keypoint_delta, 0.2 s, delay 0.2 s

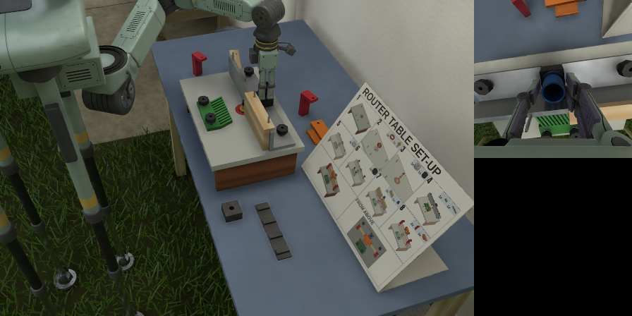R 87 839 1131, 0 100 -1, 16 -1 -99, 45. Base. Camera 1030, 0 71 70, 100 -1 0

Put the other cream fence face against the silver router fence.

R500466503501500499501500499 B500500500
